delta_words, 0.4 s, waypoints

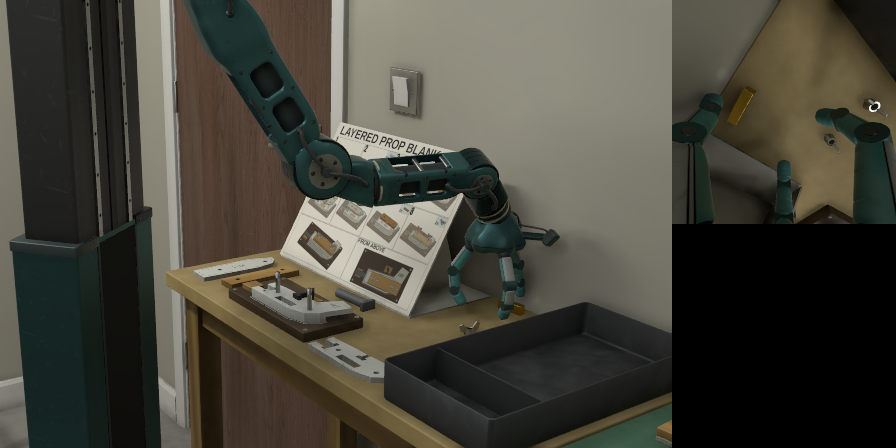R 269 571 1540, -1 100 -1, -71 -2 -70, 107, tips 0 -85 152, 43 25 152, -43 25 152. Base. Camera 607, 0 27 96, 100 -1 0

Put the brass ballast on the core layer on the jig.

R right 1 down 15 tipaway 0 open 1t500500500i500500500m500500500
